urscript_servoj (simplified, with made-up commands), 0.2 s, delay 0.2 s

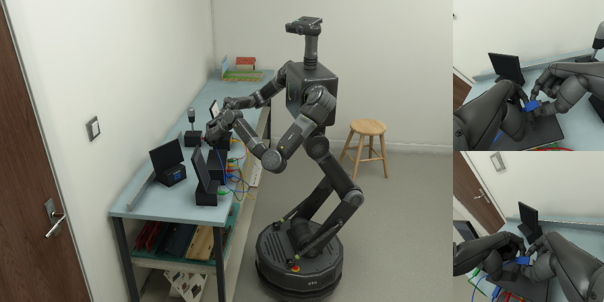R joints 30 41 -43 117 39 -50 83, 462 -62 179, 5 78 -62, 99 -14 -9, 7, tips 14 32 124, 16 62 125, 7 45 63, -10 43 55, -22 42 51. L joints 41 14 -50 106 25 -82 63, 464 -43 161, -6 -37 -93, -100 7 4, 5, tips 17 -31 106, 19 -60 107, 6 -44 70, -10 -40 62, -21 -39 56. Torso joints 365. Base. Camera 592 1742 1078, -9 -88 -47, -99 13 -5
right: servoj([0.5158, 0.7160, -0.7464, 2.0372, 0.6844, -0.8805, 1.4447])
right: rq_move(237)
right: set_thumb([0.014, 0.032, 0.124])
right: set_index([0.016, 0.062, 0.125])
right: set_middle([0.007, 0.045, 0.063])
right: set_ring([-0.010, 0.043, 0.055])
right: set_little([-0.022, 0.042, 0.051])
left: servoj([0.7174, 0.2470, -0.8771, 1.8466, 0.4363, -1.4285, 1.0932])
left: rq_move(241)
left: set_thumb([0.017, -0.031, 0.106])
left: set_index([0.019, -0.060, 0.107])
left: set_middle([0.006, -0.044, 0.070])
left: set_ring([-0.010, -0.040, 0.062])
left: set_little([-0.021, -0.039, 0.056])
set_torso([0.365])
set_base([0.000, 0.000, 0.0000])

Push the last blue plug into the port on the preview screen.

right: servoj([0.5153, 0.7149, -0.7465, 2.0371, 0.6839, -0.8809, 1.4459])
right: rq_move(255)
right: set_thumb([0.018, 0.049, 0.119])
right: set_index([0.018, 0.047, 0.120])
right: set_ring([-0.010, 0.044, 0.055])
right: set_little([-0.022, 0.042, 0.050])
left: servoj([0.7171, 0.2465, -0.8775, 1.8467, 0.4346, -1.4276, 1.0939])
left: rq_move(255)
left: set_thumb([0.019, -0.044, 0.100])
left: set_index([0.021, -0.045, 0.099])
left: set_middle([0.006, -0.043, 0.065])
left: set_ring([-0.009, -0.040, 0.058])
left: set_little([-0.021, -0.039, 0.053])
